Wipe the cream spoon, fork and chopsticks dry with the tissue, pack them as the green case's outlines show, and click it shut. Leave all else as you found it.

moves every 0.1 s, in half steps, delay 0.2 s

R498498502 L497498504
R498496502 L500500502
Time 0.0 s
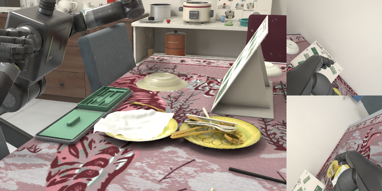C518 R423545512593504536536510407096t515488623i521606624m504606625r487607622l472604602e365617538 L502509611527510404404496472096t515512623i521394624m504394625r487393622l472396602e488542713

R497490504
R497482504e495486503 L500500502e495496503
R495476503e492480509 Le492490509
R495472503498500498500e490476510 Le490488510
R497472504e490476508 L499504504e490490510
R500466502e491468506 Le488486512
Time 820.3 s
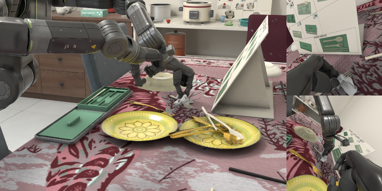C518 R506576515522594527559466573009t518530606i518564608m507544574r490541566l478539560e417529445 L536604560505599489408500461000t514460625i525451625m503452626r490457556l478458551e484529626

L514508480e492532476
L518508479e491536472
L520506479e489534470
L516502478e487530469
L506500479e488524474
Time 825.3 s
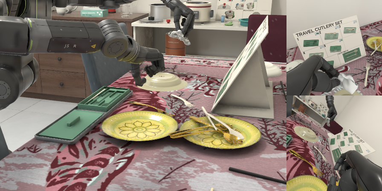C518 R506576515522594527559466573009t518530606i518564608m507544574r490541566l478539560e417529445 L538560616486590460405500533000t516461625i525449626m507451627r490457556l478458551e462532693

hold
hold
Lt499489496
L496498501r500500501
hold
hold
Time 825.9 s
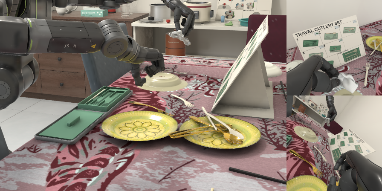C518 R506576515522594527559466573009t518530606i518564608m507544574r490541566l478539560e416529445 L538560616486591460406500533000t517461625i525449626m508451627r490457556l478458551e462532693

hold
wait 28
L493518472506486501500
L486536445512472500500
L482544430516466499500t499487496i498508497
L484544428516464499500t499488497
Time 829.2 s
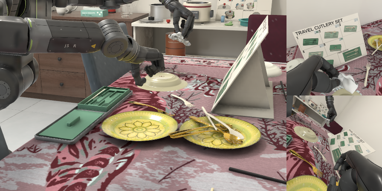C518 R506576515522594527559466573009t518530606i518564608m507544574r490541566l478539560e416529445 L537564611489592463403498524000t517461625i525449626m508451627r490457557l478458551e464532691

L484544430514464500500t499487496i497508497m498507496r500500499
L484544432514464500500e545506431
L486544432516464501500t499489496m498507496e547506421
L484544430516464499500t499488496e547510407
L486544432516464499500t499489496
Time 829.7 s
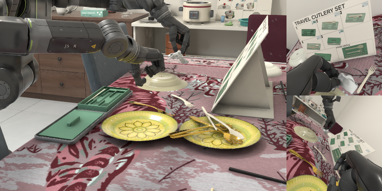C518 R506576515522594527559466573009t518530606i518564608m507544574r490541566l478539560e417529445 L533576593499597474400497491000t516460625i525449626m507451627r490457556l478458551e475534675

L485544436514466500500
L486548445514470500500t500488496
L489552457512476500500
L494556475506486499500
L496558489e498526475
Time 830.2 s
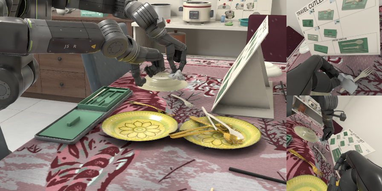C518 R506576515522594527559466573009t518530606i518564608m507544574r490541566l478539560e417529445 L531589577505599488407500463000t516461625i525449626m506451626r490457556l478458551e483539651

L496550499
L498540502
L498534500
L498526502
L497520508
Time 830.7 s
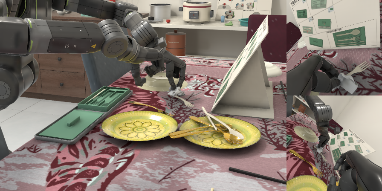C518 R506576515522594527559466573009t518530606i518564608m507544574r490541566l478539560e417529445 L530602576505599489408500461000t516461625i525449626m506451626r490457556l478458551e482546647

L494514513
L490508521
L485504528
L484504532t500487495
L484502532t500485495i497509497m499508496
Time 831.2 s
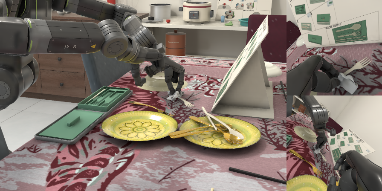C518 R506576515522594527559466573009t518530606i518564608m507544574r490541566l478539560e416529445 L529605579505599488408501461000t516461625i525449626m506451626r490457556l478458551e480548651

L487494526t500487495i498508497m499507496e498492522
L491488519t500488496m500506497e499488516
L497480504m500506497
L506478489t500487496i498505498
L518484469
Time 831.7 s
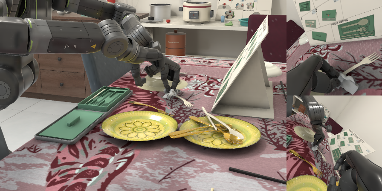C518 R506576515522594527559466573009t518530606i518564608m507544574r490541566l478539560e417529445 L526604584505599488408500461000t516462625i525451625m507452626r490457556l478458551e479546656

L527492452
L530498444
L530498444
L528498446t500486496i498506498e506494432
L528498446t500484495i497507498m499506497e504492432
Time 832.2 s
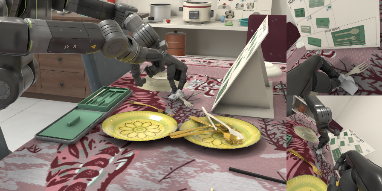C518 R506576515522594527559466573009t518530606i518564608m507544574r490541566l478539560e417529445 L533603572505599489408500461000t516462625i525451625m507452626r490457556l478458551e482546643

L527498450t500482494m498507496e501494435
L522502459t500481493i496509496m498508495
L515508474t501480493m498509495
L506514487t501482494m500508496
L503514492t500487496i498507497m501506497r500499499
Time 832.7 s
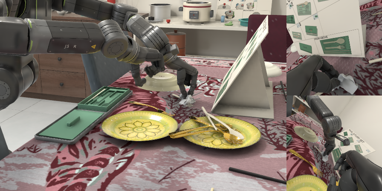C518 R506576515522594527559466573009t518530606i518564608m507544574r490541566l478539560e417529445 L540604560505599489408500461000t516461625i524449626m505452626r490457556l478458551e482545629

L504508489t500489496r500499500
L507504481m499505497
L512500476t499487495i497508497m498506496
L509488481t500485495i497509497m498507496
L501476492t499488497i498507498m499505498
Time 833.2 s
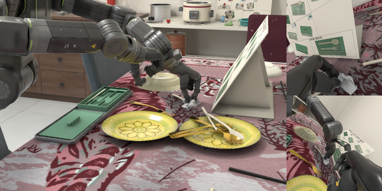C518 R506576515522594527559466573009t518530606i518564608m507544574r490541566l478539560e417529445 L542606556505599489408500461000t516461625i525449626m506452626r490457556l478458551e481546622

L486476508
L472486519
L470500521r500501500
L474508518m500506497
L486516510e501504506
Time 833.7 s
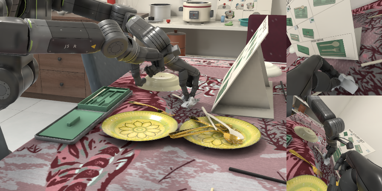C518 R506576515522594527559466573009t518530606i518564608m507544574r490541566l478539560e417529445 L538603557506599488408501461000t516461626i525449626m506452626r490457556l478458551e481546626

L496516501
L504510489
L508502479t500487495i497507497
L509494475t499488496
L508488479
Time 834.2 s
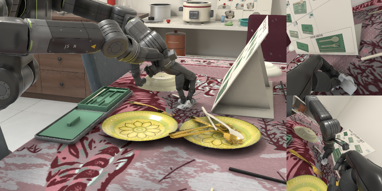C518 R506576515522594527559466573009t518530606i518564608m507544574r490541566l478539560e417529445 L538606556505599489408500461000t516461626i525449626m506452626r490458556l478458551e481547624

L506472489
L500456498
L500430502
L499410504e513454506
L498402510e514446511
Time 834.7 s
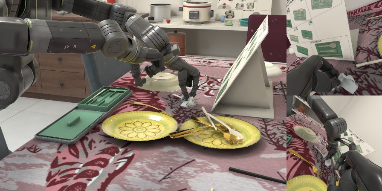C518 R506576515522594527559466573009t518530606i518564608m507544574r490541566l478539560e417529445 L539598553505599489408500461000t516461625i525449626m506452626r490458556l478458551e482543622

L496408520500502500500
L498424544494512501500
L498444571490524500500t500486495i498508497
L498458593486532500500t500485495i497509497m499507496r500499500
L496464601484534499500t500483494i497510497m499508496e487496640
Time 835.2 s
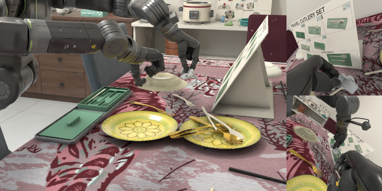C518 R506576515522594527559465573009t518530606i518564608m507544574r490541566l478539560e417529445 L539577561504599485405499469000t516461625i525449626m506452626r490458556l478458551e485533636

L496470603484534501500t500481493i496510496m499509495e474498635
L498468603486534501500t501479492i496511496e463500627
L497468605486534501500m499510494e455502618
L497470605484534499500r499500499e448502609
L498470603484534499500i497512495e446500596
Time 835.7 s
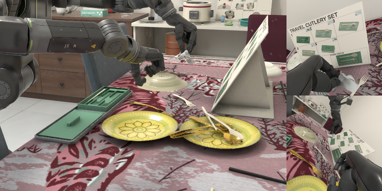C518 R506576515522594527559466573009t518530606i518564608m507544574r490541566l478539560e416529445 L538568587497596471400497500000t516461625i524449626m507452626r490457556l478458551e477533671

L497470605486532500500t500480493i497511496m498509495
L498468603486532500500t500482493i497510496m498508495
L497470597486532500500t499483494i496509497m498507496
L499480563490522500500t500482493m499508495
Lt500483494m499507496
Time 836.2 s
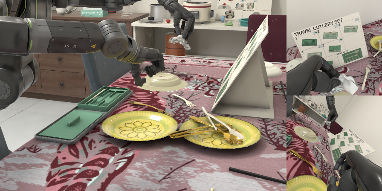C518 R506576515522594527559466573009t518530606i518564608m507544574r490541566l478539560e416529445 L538560613488591461404500529000t516461625i525450626m506452626r489457556l478458551e463533692

Lt500485495i497507497
Lt499488496i497506498m499505497
hold
Lt500487496
Lr500500501
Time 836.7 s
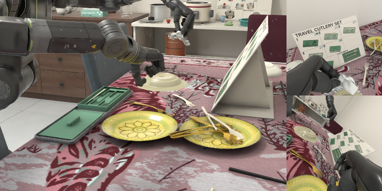C518 R506576515522594527559466573009t518530606i518564608m507544574r490541566l478539560e416529445 L538560616486591460406500533000t516462625i524450626m506452626r489457556l478458551e462534693

L498498502
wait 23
L494516477508486501500
L490534452516474501500
L489540437520468502500t500487496
L489538439520466500500
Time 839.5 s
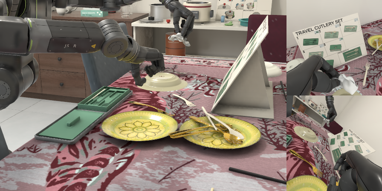C518 R506576515522594527559466573009t518530606i518564608m507544574r490541566l478539560e416529445 L537563611489593464403498524000t516461625i524450626m506452626r490457557l478458551e465534691

L489536439520466500500
L488538441518468499500t500488496e544498435
L491538439518468501500
L491538439518468499500
L491538439520466500500t500487496
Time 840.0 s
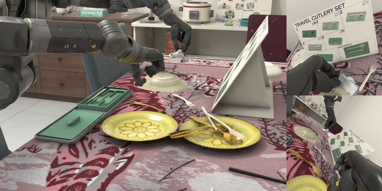C518 R506576515522594527559466573009t518530606i518564608m507544574r490541566l478539560e416529445 L535574596497598478400496494000t516461625i524450626m506452626r490457557l478458551e475534675

L490540441520466502500r500500499
L490542441520466502500
L491546448518470501500t500485495i498508497m499506497
L491548460514478500500t500483494i497509497m499507496
L493550472510486500500t500488496i498506497m500505497e502518441
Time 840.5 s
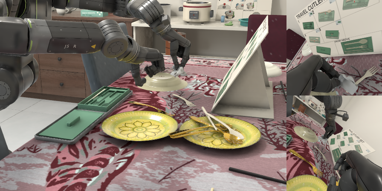C518 R506576515522594527559466573009t518530606i518564608m507544574r490541566l478539560e416529445 L533586581500600495407498464000t516461625i525450626m506452626r490457556l478458551e483537649

L496554487504492499500e498520465
L499554496e495524483
L498548502
L498536502
L498526502
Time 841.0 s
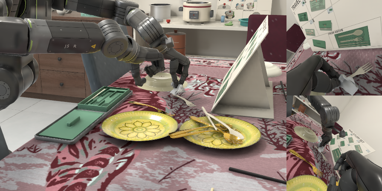C518 R506576515522594527559466573009t518530606i518564608m507544574r490541566l478539560e417529445 L533600577500600500409500458000t516462626i525451625m507452626r490457556l478458551e483543641

L498520502
L494514509
L491508517
L490504523
L490500525
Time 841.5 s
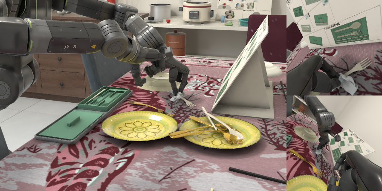C518 R506576515522594527559466573009t518530606i518564608m507544574r490541566l478539560e417529445 L532605578500600500409500458000t516462626i525451625m507452626r490457556l478458551e482546642

L491500517
hold
hold
hold
hold
L494498513
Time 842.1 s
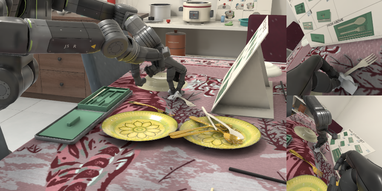C518 R506576515522594527559466573009t518530606i518564608m507544574r490541566l478539560e417529445 L530606581501600500409500458000t516462626i525451625m507452626r490457556l478458551e481547646

L490500523
L487500528
L487498528
L488494522e498490520
L491484517
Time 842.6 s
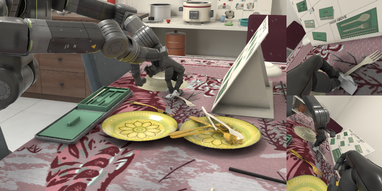C518 R506576515522594527559466573009t518530606i518564608m507544574r490541566l478539560e417529445 L528606586501600500409500458000t516462626i525451625m507452626r490457556l478458551e481547651

L496466509
L499446504
L498422500
L498406502
L499410508500504500500e508452512
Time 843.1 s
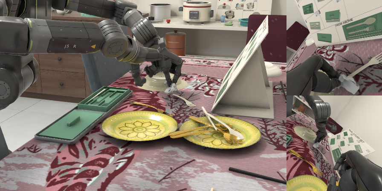C518 R506576515522594527559466573009t518530606i518564608m507544574r490541566l478539560e417529445 L528595588501600500409500458000t516462626i525451625m507452626r490457556l478458551e481542654

L501426514496508501500e504456523
L508438526490516500500
L512446535484526499500
L514454545480532498500t500486496
L514462549480534498500t500487496
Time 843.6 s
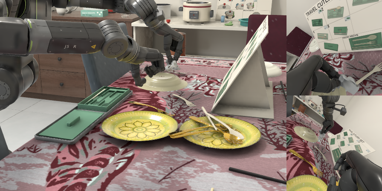C518 R506576515522594527559466573009t518530606i518564608m507544574r490541566l478539560e417529445 L529577592500600493405498469000t516462626i525451625m507452626r490457556l478458551e481532664

L514468549480534498500t500486496
L516468548480534500500t500487496
L516470548480534500500t500485495i497506498m498506497
L516470548480534498500t500487496i498505498m498505498
L516472548478532498500t500486496i498506498
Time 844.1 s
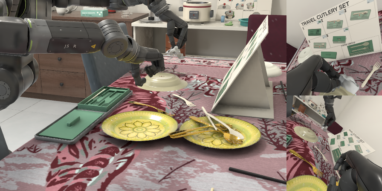C518 R506576515522594527559466573009t518530606i518564608m507544574r490541566l478539560e416529445 L533568604496597476400496500000t516462626i525451625m507452626r490457556l478458551e471532683

L516470548478532498500t500487496
L516470548480534498500t500486496m500505497
L515472543482532499500t500487496
L509482528488520500500
L500492510t500485495m500506497
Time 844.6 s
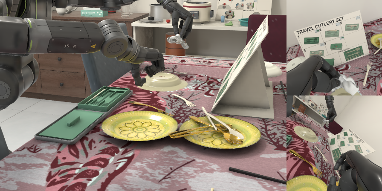C518 R506576515522594527559466573009t518530606i518564608m507544574r490541566l478539560e416529445 L537560615487591461405499530000t516462626i525451625m506452626r490457556l478458551e463533693

Lt500487496m500505497
hold
hold
hold
hold
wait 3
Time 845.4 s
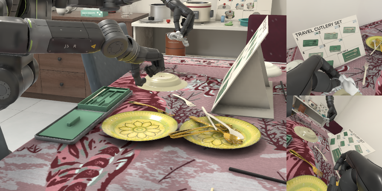C518 R506576515522594527559466573009t518530606i518564608m507544574r490541566l478539560e416529445 L538560616486591460405500533000t516462626i525451625m507452626r490457556l478458551e462534693

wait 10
Le500488502
Le497476506
L500496502e497466508
Le497464508
Le497464506
hold
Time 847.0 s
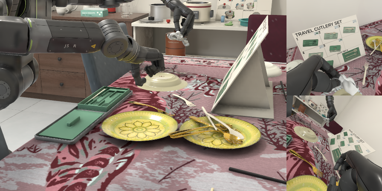C518 R506576515522594527559466573009t518530606i518564608m507544574r490541566l478539560e417529445 L538560616486591460405500533000t516462626i525451625m507452626r490457556l478458551e462527694

Le497486504
hold
hold
hold
hold
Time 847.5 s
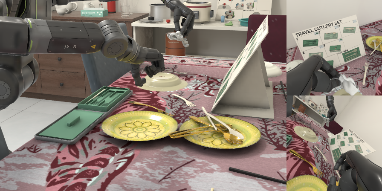C518 R506576515522594527559466573009t518530606i518564608m507544574r490541566l478539560e416529445 L538560616486591460405500533000t516462626i525451625m507452626r490457556l478458551e462524695

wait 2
L494518475506486499500
L489536449510472500500
L485544434512464500500t500486496
L489542437514464500500t500484495i497507498m499507497
L489542437514464500500t500486496i497506498m499506497
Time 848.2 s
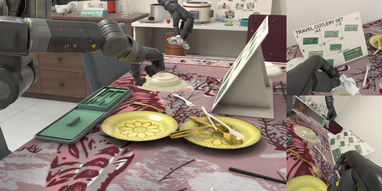C518 R506576515522594527559466573009t518530606i518564608m507544574r490541566l478539560e416529445 L537565609491592463402498520000t516462626i525451625m507452626r490457556l478458551e465523691

L489542437514464500500
L487542437512464500500t500487496m498506497
L487542437513464498500e546508415
L487544437514462499500t500485494i497508497m498507496e544508404
L489544439514464500500t500486495i498507497m499506497
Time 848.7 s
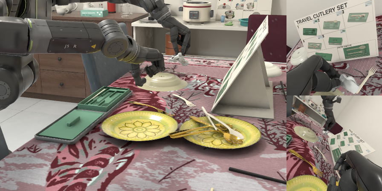C518 R506576515522594527559466573009t518530606i518564608m507544574r490541566l478539560e416529445 L534577593501596473401497487000t516462626i524450626m507452626r490457556l478458551e477525673

L489548447512466502500t500485495i498508497m500507497
L492550456510470500500t500487496i498506498m500505498
L495552473506482499500
L494556487
L496552497e500524486
